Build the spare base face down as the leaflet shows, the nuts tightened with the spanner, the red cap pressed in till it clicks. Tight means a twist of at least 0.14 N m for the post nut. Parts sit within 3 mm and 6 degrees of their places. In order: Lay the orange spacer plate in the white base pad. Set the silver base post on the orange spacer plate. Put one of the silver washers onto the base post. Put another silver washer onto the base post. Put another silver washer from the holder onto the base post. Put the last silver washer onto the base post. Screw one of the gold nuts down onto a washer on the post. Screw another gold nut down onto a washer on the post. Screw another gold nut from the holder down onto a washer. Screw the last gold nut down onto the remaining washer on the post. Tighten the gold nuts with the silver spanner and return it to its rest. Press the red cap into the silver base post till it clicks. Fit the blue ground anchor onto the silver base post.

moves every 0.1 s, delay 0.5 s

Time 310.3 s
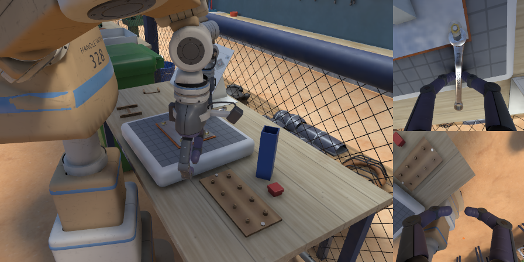C529 R499585367500600500477500403021t500481630i500519631e483497320 L509628518501600499468501595008t500513645i500489646e471526543

hold
hold
L498498500
L496498499501501500500
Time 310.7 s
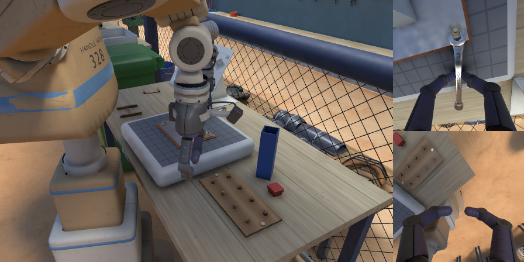C529 R499585367500600500477500403021t500481630i500519631e483497320 L508627517501600498468502595008t500513645i500489646e470526544

L495499498
L496499498500501500500
L498499497500503500500
L499498496500507500500
L500498495500509500500
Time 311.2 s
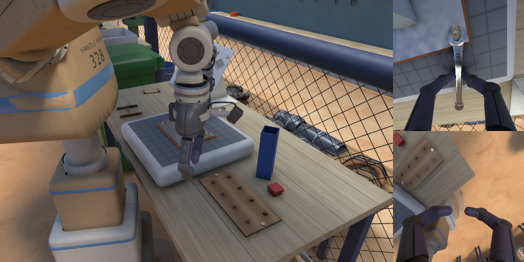C529 R499585367499600500477500403021t500481630i500519631e483497320 L508627517501600498468502595008t500513645i500489646e470526544

L500498494500509500500
L500498493500509500500
L500498493500509500500
L500499493500509500500
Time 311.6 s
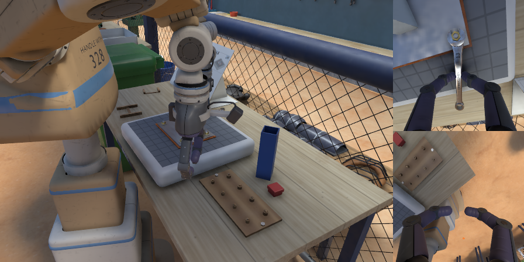C529 R499585367500600500477500403021t500481630i500519631e483497320 L507628516501600499472501596008t500513645i500489646e470526544

L500498493500509500500
L499498493500509500500
L499499501500498500500
L499499503500494500500
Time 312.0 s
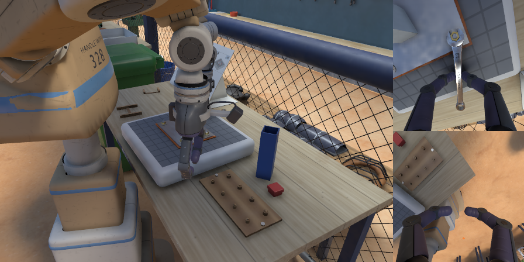C529 R499585367500600500477500403021t500481630i500519631e483497320 L507627514500600499486501599008t500513645i500489646e472526542

hold
hold
hold
hold
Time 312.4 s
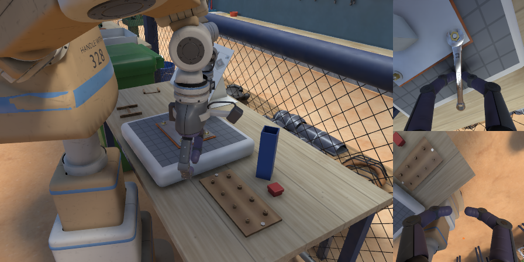C529 R499585367500600500477500403021t500481630i500519631e483497320 L508628511500600499497501600008t500513645i500489646e473525540

L499498498499505500500
L499498495499509499500
L499498493500509499500
L499498493500508500500
hold
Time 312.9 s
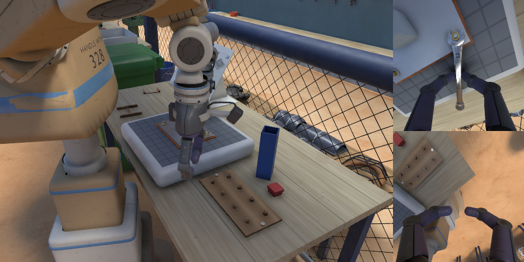C529 R499585367500600500477500403021t500481630i500519631e483497320 L508628512500600499492501600008t500513645i500489646e473526540

hold
hold
hold
hold
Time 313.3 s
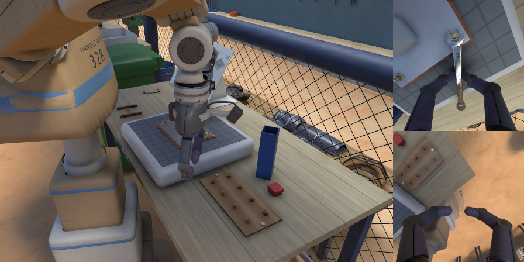C529 R499585367500600500477500403021t500481630i500519631e483497320 L508628510500600499504501600008t500513645i500489646e473525539

L499498501500499500500
L499498503500495500500
L500499504500494500500
L500499503
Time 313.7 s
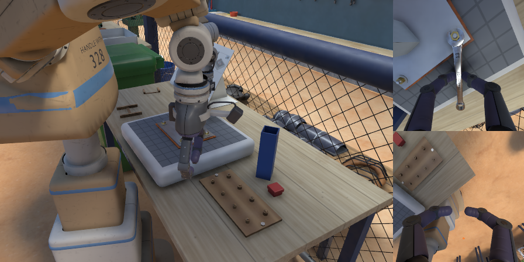C529 R499585367500600500477500403021t500481630i500519631e483497320 L508627510500600499506501600008t500513645i500489646e473525539

L501498502
L502498501
L503499501
L503499502
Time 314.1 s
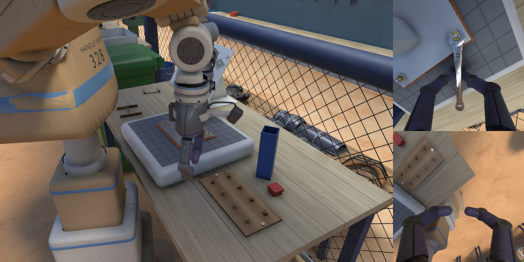C529 R499585367500600500477500403021t500481630i500519631e483497320 L508627511500600499500501600008t500513645i500489646e473526540

L502498501
hold
hold
L499499501
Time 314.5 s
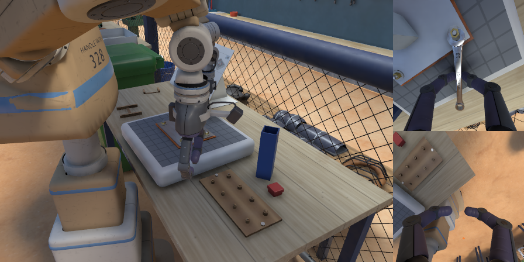C529 R499585367500600500477500403021t500481630i500519631e483497320 L509627511500600499500501600008t500513645i500489646e473526539

hold
hold
hold
L501498500
L503498500
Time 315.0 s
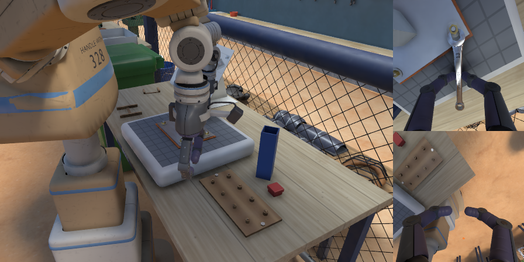C529 R499585367500600500477500403021t500481630i500519631e483497320 L510627512500600499500501600008t500513645i500489646e473526539

L504499501
L503497501
L503488501
L504478499
L512477490500499499500
L520481480500498500500
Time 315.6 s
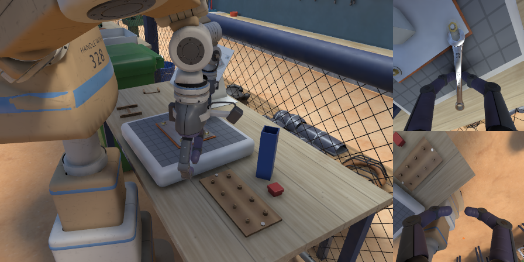C529 R499585367500600500477500403021t500481630i500519631e483497320 L511627512500600499500501600008t500513645i500489646e474526538

L525484469500498500500
L523488461500498500500
L514492454500498500500
L502497452500498500500e509501459
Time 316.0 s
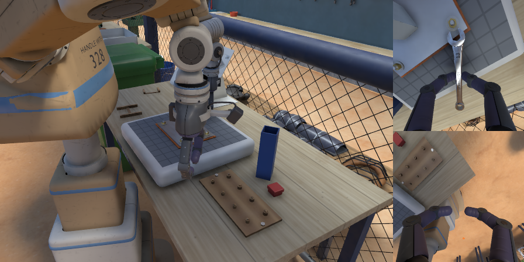C529 R499585367499600500477500403021t500481630i500519631e483497320 L513623512500600499500501600008t500513645i500489646e474523538

L491501453500498499500
L482504456500498499500
L472508464500498500500
L466510472499498500500
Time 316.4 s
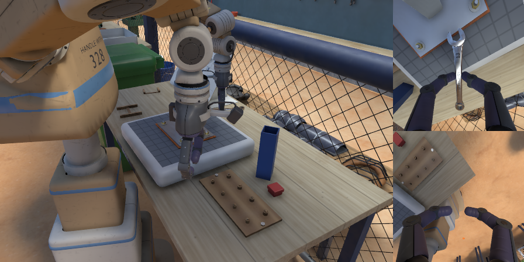C529 R499586367499600500477500403021t500481630i500519631e483497320 L524616497500600498496502600008t500513645i500489646e481522519

L471512481
L481513489499499500500
L490515495
L496515499
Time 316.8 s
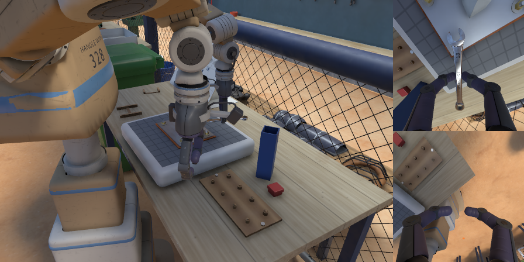C529 R499586367500600500477500403021t500481630i500519631e483497320 L521617478500600499494501600008t500513645i500489646e483523510

L499508501
hold
hold
hold
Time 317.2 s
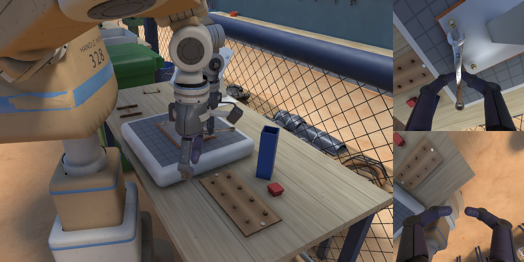C529 R499585367500600500477500403021t500481630i500519631e484497320 L510623469501600498491502600008t500513645i500489646e483527509

hold
L499499502
hold
L498498502
hold
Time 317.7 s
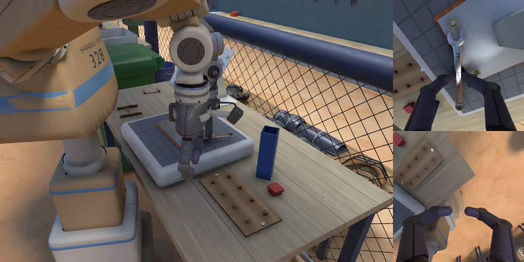C529 R499586367500600500477500403021t500481630i500519631e484497320 L510627468500600498491502600008t500513645i500489646e483531508

L499498501
hold
hold
hold
hold
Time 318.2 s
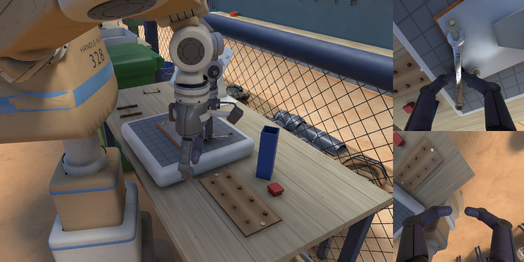C529 R499586367499600500477500403021t500481630i500519631e484497320 L510627469500600498491502600008t500513645i500489646e483530509

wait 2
L496499503501497500500
L494499504501494501500
L494499502
hold
L498498498500501500500
L499498496500504500500
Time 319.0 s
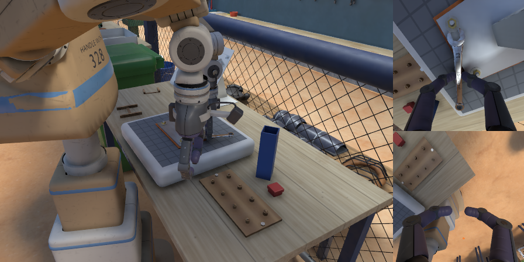C529 R499586367499600500477500403021t500481630i500519631e484497320 L510627469500600498491502600008t500513645i500489646e483530509

L499498494500507500500
L499499494500509500500
L499499493500510500500
L498498493500510499500
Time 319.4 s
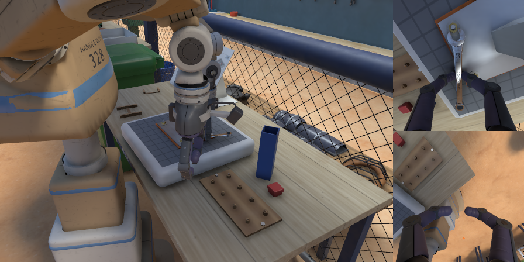C529 R499586367499600500477500403021t500481630i500519631e484497320 L508627469499600499486501599008t500513645i500489646e483531509

L498498495500508499500
L498499497500506500500
L498499498500504500500
hold
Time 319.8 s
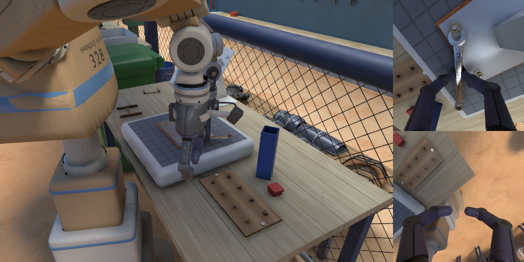C529 R499586367499600500477500403021t500481630i500519631e483497320 L508628466499600499499501600008t500513645i500489646e483531506

L498498500499501500500
L497498501
L496499501500500500500
L495499501
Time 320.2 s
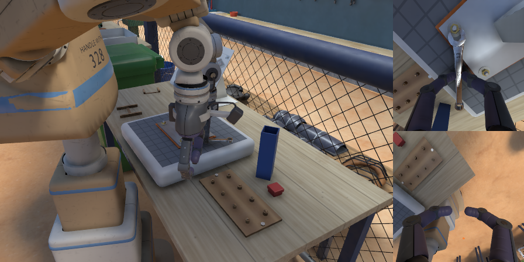C529 R499586367500600500477500403021t500481630i500519631e484497320 L508627464499600500509501600008t500513645i500489646e483530504

hold
hold
hold
L498498501
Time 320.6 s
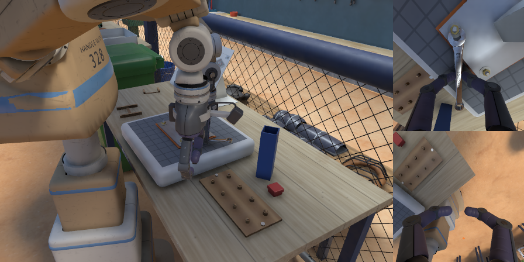C529 R499586367499600500477500403021t500481630i500519631e484497320 L507627464500600499510501599008t500513645i500489646e483530504

L496498501
L495499500499501500500
L495499499
L496498498500503500500e500496496
L498498497500506500500
L498498496500509500500
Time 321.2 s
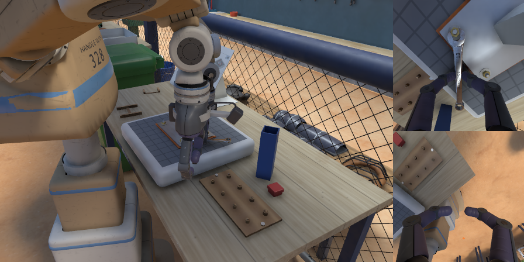C529 R499586367499600500477500403021t500481630i500519631e484497320 L507627464499600499510501599008t500513645i500489646e483530505

L498498495500509500500
L497499494500509500500
L499498502500497500500
hold
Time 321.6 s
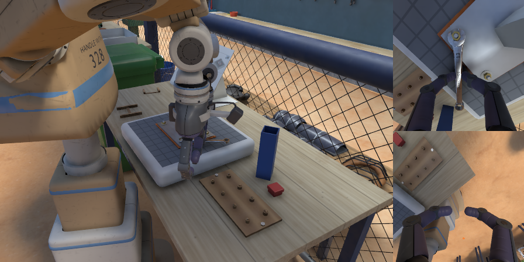C529 R499586367499600500477500403021t500481630i500519631e483497320 L505627463499600498512502599008t500513645i500489646e483529505

hold
hold
hold
hold
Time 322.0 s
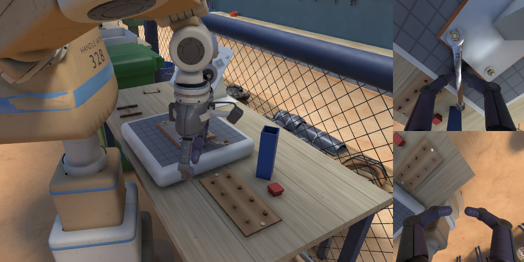C529 R499585367500600500477500403021t500481630i500519631e483497320 L505627461499600499525501597008t500513645i500489646e483529502

L498499498500505499500
L497500496499509499500
L497499495499509500500
L497499495500508500500
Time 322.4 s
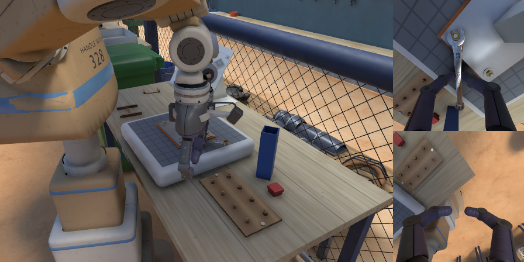C529 R499586367499600500477500403021t500481630i500519631e483497320 L505627462499600499519501598008t500513645i500489646e483529503

L497498496500505500500
hold
hold
hold
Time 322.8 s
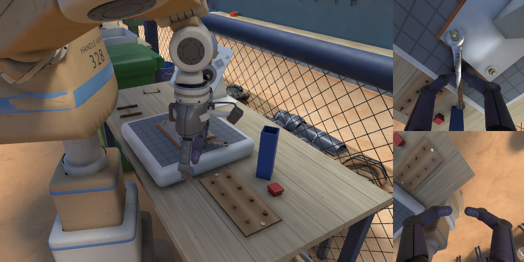C529 R499586367499600500477500403021t500481630i500519631e483497320 L505628461500600498527502596008t500513645i500489646e483529503

hold
L499499501500498500500
L499499503500495500500
L500499504500494500500
L501498503500496500500
L502498502
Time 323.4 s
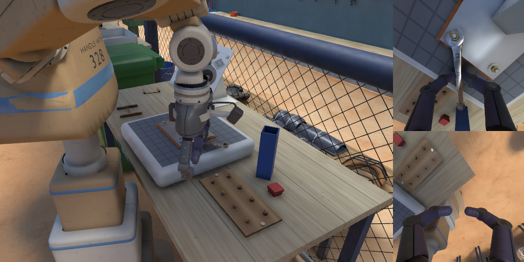C529 R499586367499600500477500403021t500481630i500519631e483497320 L505627460499600499533501594008t500513645i500489646e483528501

L502498501
L502499501
L503499501
L503499501
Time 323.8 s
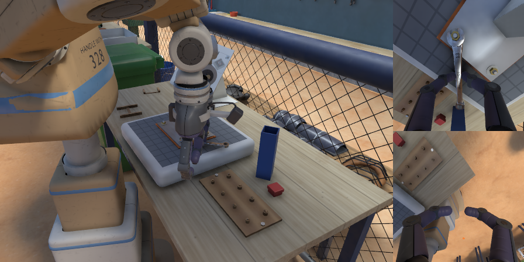C529 R499586367500600500477500403021t500481630i500519631e483497320 L505628461499600499527501596008t500513645i500489646e483529502

L501498501
hold
hold
hold
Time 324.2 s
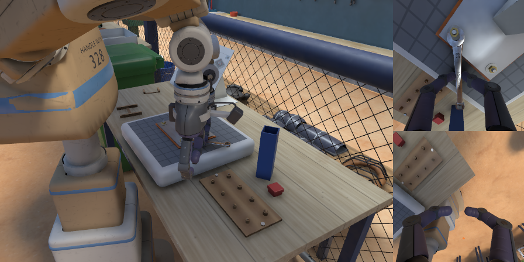C529 R499586367499600500477500403021t500481630i500519631e483497320 L507628461499600499526501596008t500513645i500489646e483529502

L501499500
L503498500
L504498500
L504497501
L502491501
L501485501
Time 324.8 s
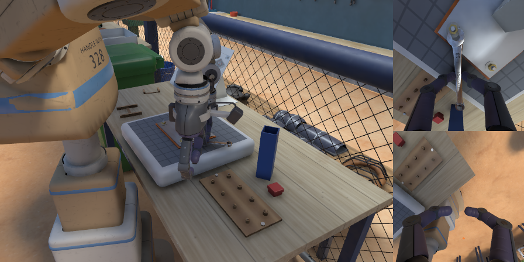C529 R499586367499600500477500403021t500481630i500519631e483497320 L507628461499600499526501596008t500513645i500489646e483529501

L500483501
L500484501
L499490501
hold
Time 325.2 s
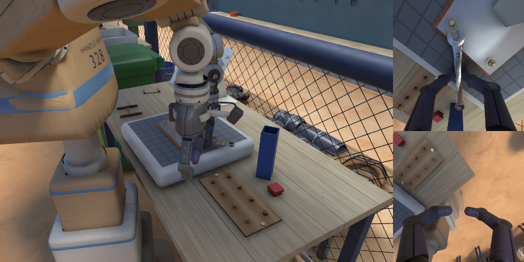C529 R499586367499600500477500403021t500481630i500519631e483497320 L510627461499600499526501596008t500513645i500489646e483529500

L499498501
hold
hold
L500499500 B498501500
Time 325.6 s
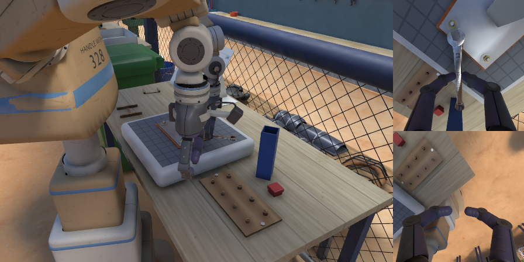C529 R499586367499600500477500403021t500481630i500519631e483497320 L511621461499600499526501596008t500513645i500489646e483525501

L503499498 B496503500
L506498497 B493505500
L508498496 B491506500
L509498495 B490507500
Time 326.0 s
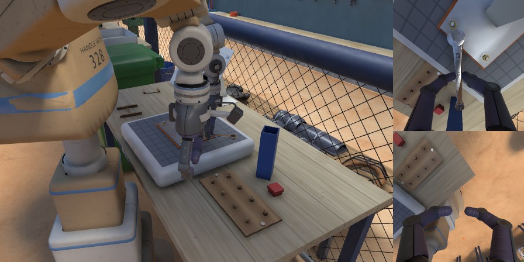C529 R499586367499600500477500403021t500481630i500519631e483497320 L511620461499600499526501596008t500513645i500489646e483525501

L509498495 B490508500
L508499496 B491507500
L507499497 B492505500
L504499498 B495503500
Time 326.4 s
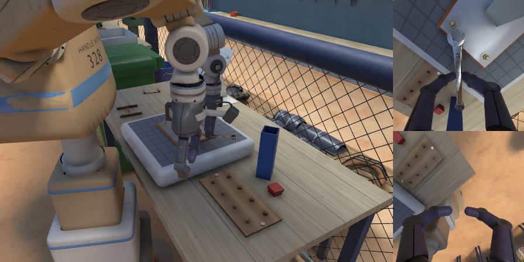C529 R496586368499600500477500403021t500481630i500519631e480497321 L511621461499600499526501596008t500513645i500489646e480525499

B498502500
hold
hold
hold
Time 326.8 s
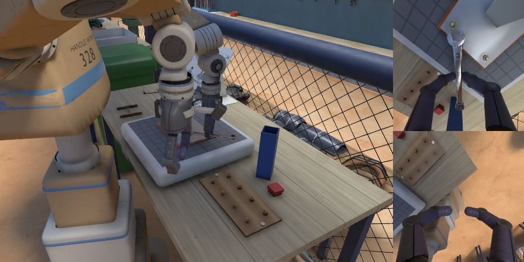C529 R492585371500600500477500403021t500481630i500519631e477497323 L511620461499600499526501596008t500513645i500489646e476526496

hold
L497484503500499500500
L497469505500498500500
L496459506500497500500
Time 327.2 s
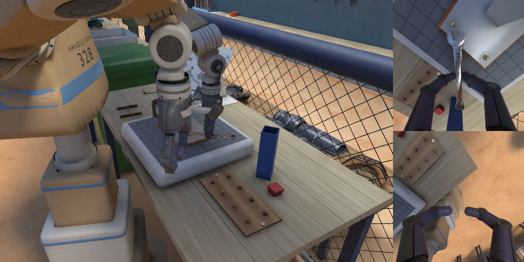C529 R491586371499600500477500403021t500481630i500519631e475497324 L511621461499600499526501596008t500513645i500489646e474527495

L496454508500497501500
L494453511500497501500e497468512
L491455516500496501500e494464516
L487461525500496501500e492465525
